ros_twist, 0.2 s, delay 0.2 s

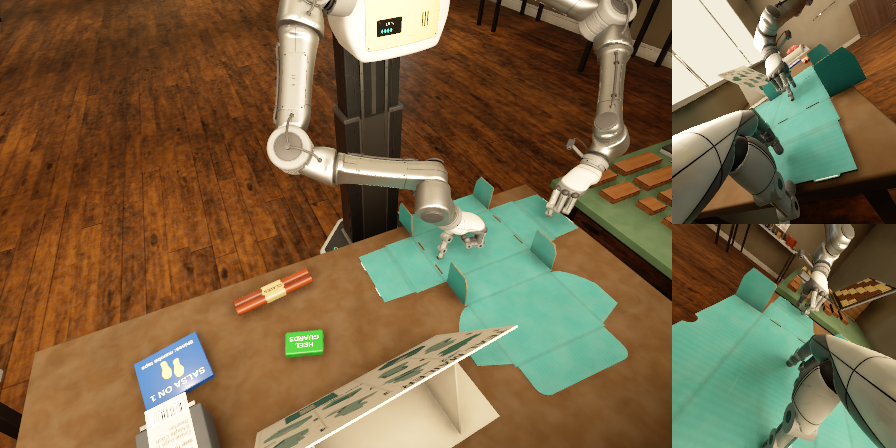R 539 -34 814, 1 1 -100, 9 100 1, 75, tips 8 -13 132, 16 111 135, 7 47 81, -11 43 72. L 539 269 811, 8 -24 -97, -30 92 -25, 26, tips 15 -20 122, 17 -78 123, 6 -47 80, -11 -44 72. Base. Camera 1080 -537 1595, -68 21 -70, 37 93 -8

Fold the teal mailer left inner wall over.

right_twist: {linear: {x: 0.000, y: 0.000, z: 0.000}, angular: {x: 0.00, y: 0.00, z: 0.00}}
right_gripper: {position: 0.060}
right_thumb: {thumb_x: 0.000, thumb_y: 0.000, thumb_z: 0.000}
right_index: {index_x: 0.000, index_y: 0.000, index_z: 0.000}
right_middle: {middle_x: 0.000, middle_y: 0.000, middle_z: 0.000}
right_ring: {ring_x: 0.000, ring_y: 0.000, ring_z: 0.000}
left_twist: {linear: {x: 0.000, y: 0.000, z: 0.018}, angular: {x: 0.00, y: 0.00, z: 0.00}}
left_gripper: {position: 0.011}
left_thumb: {thumb_x: 0.000, thumb_y: -0.012, thumb_z: -0.003}
left_index: {index_x: 0.000, index_y: 0.000, index_z: 0.000}
left_middle: {middle_x: 0.000, middle_y: 0.000, middle_z: 0.000}
left_ring: {ring_x: 0.000, ring_y: 0.000, ring_z: 0.000}
cmd_vel: {linear: {x: 0.000, y: 0.000}, angular: {z: 0.00}}
